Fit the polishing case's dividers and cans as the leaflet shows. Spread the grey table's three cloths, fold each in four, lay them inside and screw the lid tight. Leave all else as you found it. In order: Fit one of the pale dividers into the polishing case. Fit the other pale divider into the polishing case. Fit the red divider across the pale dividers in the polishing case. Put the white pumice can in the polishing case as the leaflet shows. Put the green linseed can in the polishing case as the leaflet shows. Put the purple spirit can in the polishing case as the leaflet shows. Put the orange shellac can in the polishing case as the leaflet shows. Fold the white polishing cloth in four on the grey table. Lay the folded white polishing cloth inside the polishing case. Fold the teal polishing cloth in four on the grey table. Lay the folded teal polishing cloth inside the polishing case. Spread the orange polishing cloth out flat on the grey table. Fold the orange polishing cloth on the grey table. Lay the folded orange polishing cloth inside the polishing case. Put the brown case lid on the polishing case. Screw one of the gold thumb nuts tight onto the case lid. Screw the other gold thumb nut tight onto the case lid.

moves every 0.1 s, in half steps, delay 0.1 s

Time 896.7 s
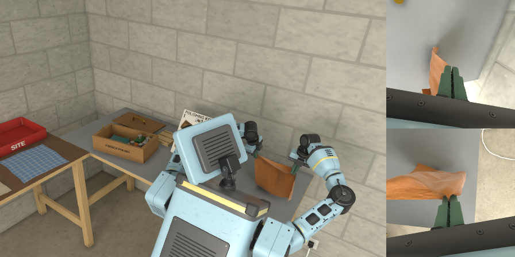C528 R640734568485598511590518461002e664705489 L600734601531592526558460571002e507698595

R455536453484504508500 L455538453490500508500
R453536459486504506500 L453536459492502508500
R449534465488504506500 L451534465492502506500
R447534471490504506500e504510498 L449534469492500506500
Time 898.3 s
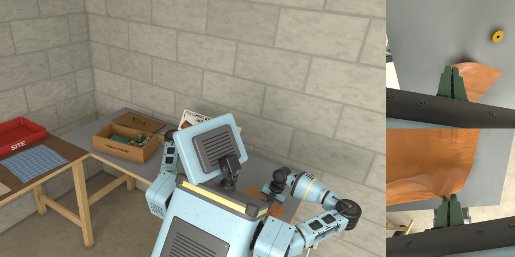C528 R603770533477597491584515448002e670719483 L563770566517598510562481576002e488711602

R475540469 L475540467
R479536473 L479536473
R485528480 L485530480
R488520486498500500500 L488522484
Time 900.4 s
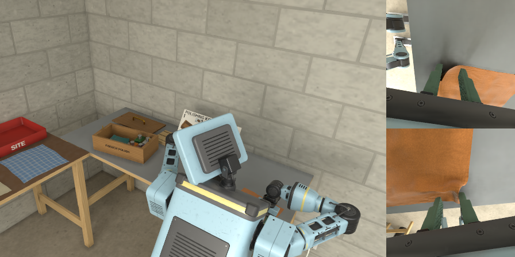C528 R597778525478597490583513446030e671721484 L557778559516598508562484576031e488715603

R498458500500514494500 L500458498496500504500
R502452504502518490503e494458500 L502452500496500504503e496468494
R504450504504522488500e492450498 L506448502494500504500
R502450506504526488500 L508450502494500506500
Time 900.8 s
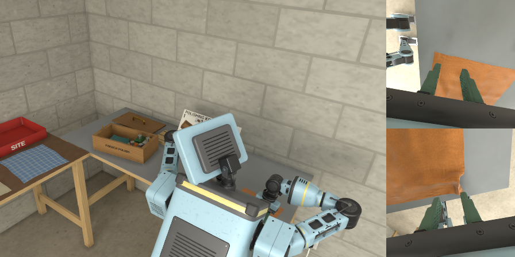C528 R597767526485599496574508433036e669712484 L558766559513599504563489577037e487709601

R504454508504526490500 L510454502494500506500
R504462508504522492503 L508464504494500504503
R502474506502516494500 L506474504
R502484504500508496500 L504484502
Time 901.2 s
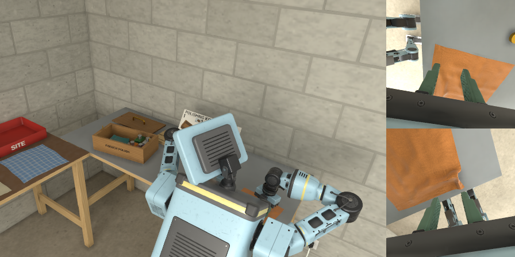C528 R598759527490600500564506423039e667706484 L559759560511599501563493577040e488706600

R502494502500504498500
hold
R500500500
hold
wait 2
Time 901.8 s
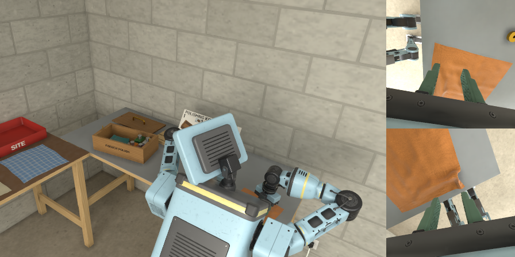C528 R598759528491600500563506422039e667705484 L559759559511599501563493577040e488706600

R498514496500498498497
R496530494500496496491
R492548492500494494492
R492560490500492492492e495516522
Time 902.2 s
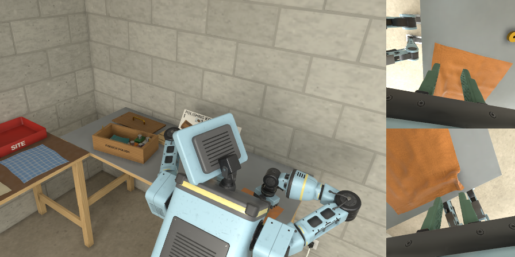C528 R597765526494600500565504424028e667707486 L559759559511599501563493577040e488706600

R490566488500492492500e493518526
R490562490502492492497e495524526
R494554492502494494500e493522522
R496542494500496496500
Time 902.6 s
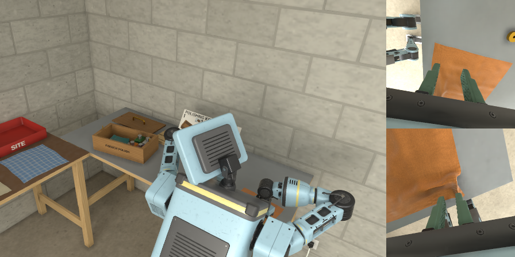C528 R595779524499600500569501428019e665712492 L559759559510599501563493577040e488706600

R496530496
R498522494
R496512490
R492506484
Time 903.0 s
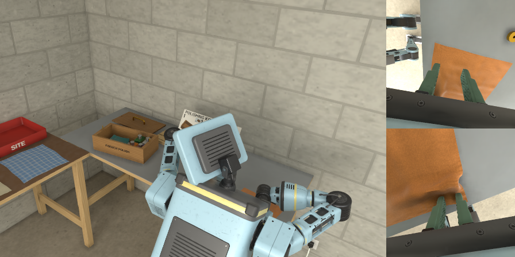C528 R594783523500600500570500429019e665714493 L559759559511599501563493577040e488706600

R492506484
R494506486
R496506490
hold
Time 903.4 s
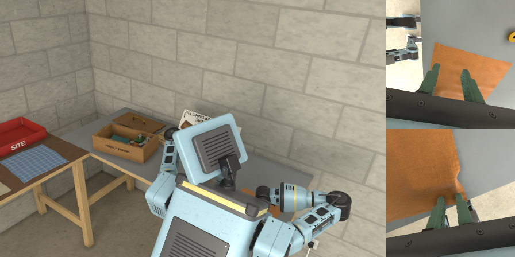C528 R593783520500600500570500429019e665714494 L559759559511599501563493577040e488706600

hold
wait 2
R500498498
R500488498500500500506
R500472500
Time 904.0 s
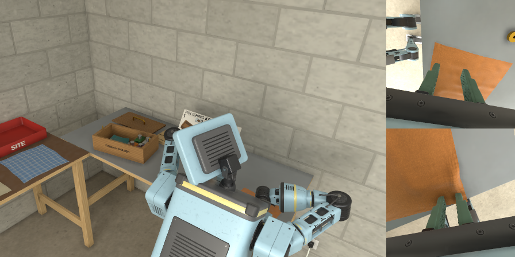C528 R593782520500600500570500429023e665714493 L559759560511599501563493577040e488706600

R500458500500500500505
R500454500
R500458500e496470490
R500470500
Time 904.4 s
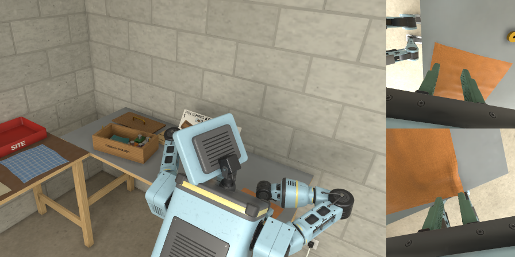C528 R593772520500600500570500429028e664708491 L559759559511599501563493577040e488706600

R500484500
R500494500
hold
R500500500
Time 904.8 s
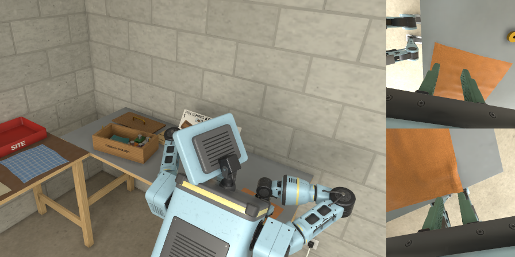C528 R593771520500600500570500429028e664707491 L559759559511599501563493577040e488706600

hold
R502500502500500500503
R508500510 L502500498498496502500
R515500522500500500503 L504502496498490502500
R527500539 L508506492500484500500
R538500557500498500505 L510508488500478500500
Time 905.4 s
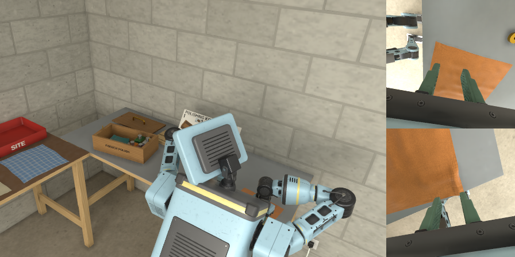C528 R596770523500600500570500429034e665708490 L560759559510600500559494581040e490705600

R550500571e506510494 L512510486498472502500e524488495
R558500582500498500504e502508500 L514512484498468502500
R558500584500498500500e498508508 L514512482498466502500
R552500583500498500503 L514512482498466502503
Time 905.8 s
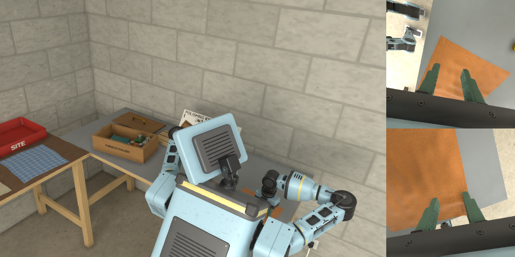C528 R607771540500600500571500430043e666711490 L563762556508600502540495592040e496703599

R540502585500496500500 L514512482498466502500
R524506585 L514512482498466500500
R504510586502498498500 L514512482498466500500
R488510586e458502561 L514512482498466502500
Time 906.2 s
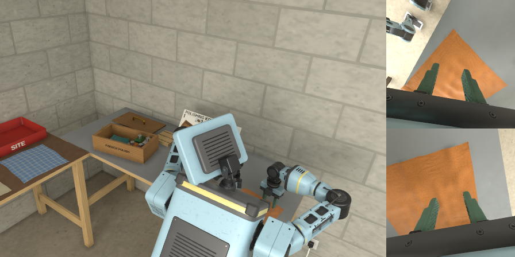C528 R614772558499600499573500431046e661714499 L566764552507600502514497599043e502702598

R480510575502498500500 L515512480498466502500
R478510563502498500500 L515512480498466502500
R483508544 L514512482498466502500
R489504528 L516512482498466500503e526492489
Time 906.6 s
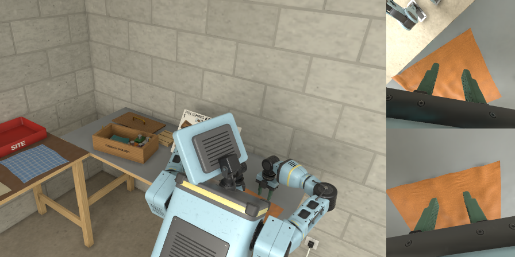C528 R611774574500600499573500432046e653715510 L569767548504600502488498599043e509701596

R496502514 L517512480498466500500e526492489
R498500504 L515512480498466502500e526498491
L514512482498466502500e526496489
L514512482498466502500
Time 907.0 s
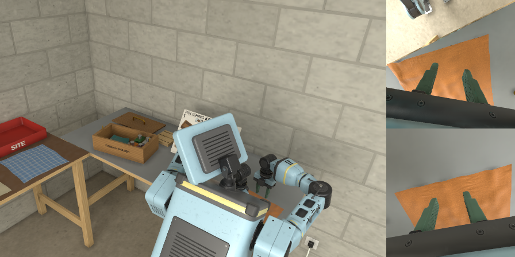C528 R610774576500600500573500432046e652715511 L572770544503600502462499593046e515700593

L514512482498466502500
L515512480496466500500
L514512482498468500500
L514510484498470502500
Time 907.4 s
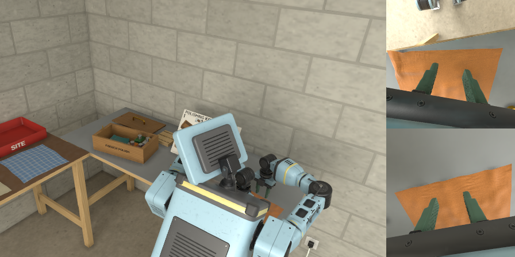C528 R610774576500600500573500432046e652715511 L576773539501600501437500578046e521700591

L512508486498474502500
L508506490498480500500
L504504494500490500500
L502502498500496500500
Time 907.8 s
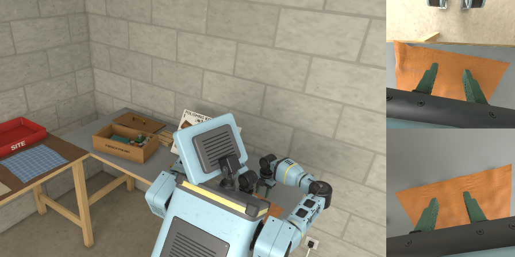C528 R610774576500600500573500432046e652715511 L578774537500600500426500568046e524700589

hold
L500500500
hold
hold
R500504500 L500504500
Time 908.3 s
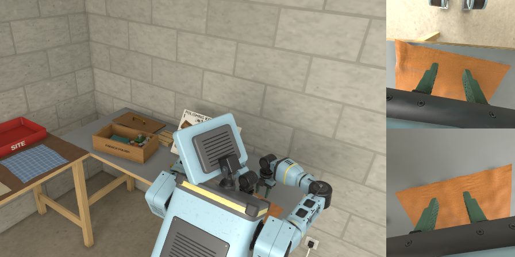C528 R610774576500600500573500432046e652715511 L578774537500600500426500567046e524700589

R502508500 L498508500
R502516500 L498516500e502498498
R502522500 L498522500e504506500
R504526500500502500500 L498526502500502500500e504510502
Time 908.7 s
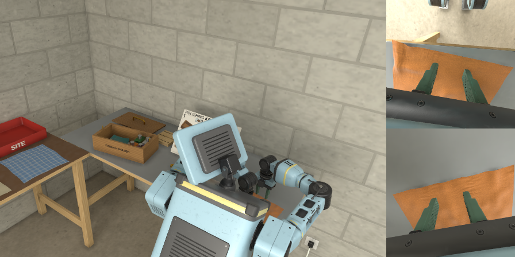C528 R610777576500600500573500432046e652717511 L578778537500600500426500567046e525701589

R504528502 L498528502e506516502
R504526502 L498526502500502500500e504516504
R502520502 L498520502e504512502
R502512500500502500500 L498512500e502504500
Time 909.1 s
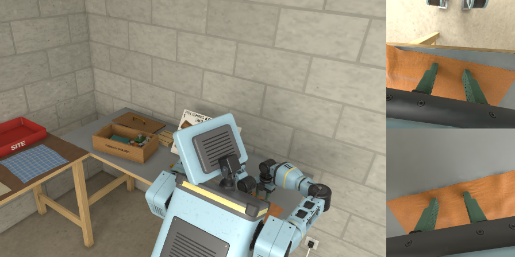C528 R611783577500600500573500431046e653720511 L577783537500600500427500568046e526704590

R500508500 L498508500
hold
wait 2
R500506500500500500497 L500506500500500500497
hold
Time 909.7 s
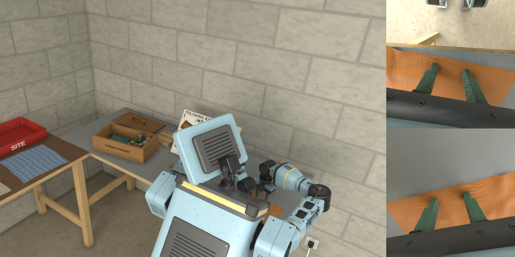C528 R611783577500600500572500431046e653720511 L577783537500600500427500568046e526704589

R500506500498500500497
L500506500500500500497
R500506500500500500497
L500506500500500500497
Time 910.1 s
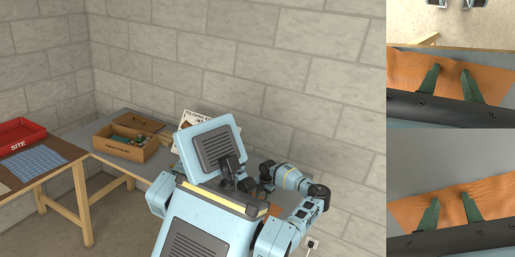C528 R611783577500600500572500431038e652720511 L577783537500600500427500568040e526704589

R502506498500500500497
L498506500498500500497
R500506500498500500497
L500506500500500500497
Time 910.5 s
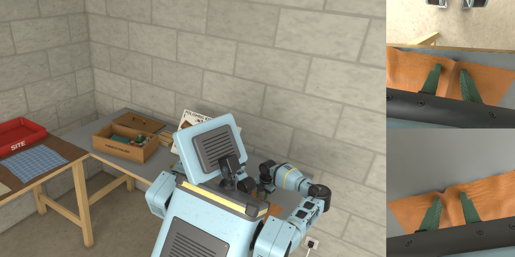C528 R611783576500600500572500431032e652720511 L577783537500600500427500568035e526704590

R500506500500500500497
L500506500500500500497
R502506498500500500497
L500506500500500500497
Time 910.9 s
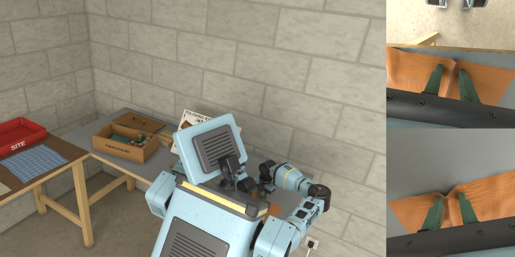C528 R611783577500600500572500431027e653720511 L577783537500600500427500568029e526704589

R500506500498500500497
L500506500500500500497
R500506500500500500497
L500506500500500500497
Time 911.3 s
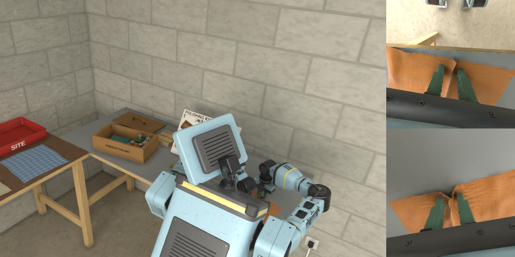C528 R611783577500600500572500431021e653720511 L577783537500600500427500568024e526704589

R502506500500500500497
L500506502500500500497
R502506500498500500497
L500506500500500500497
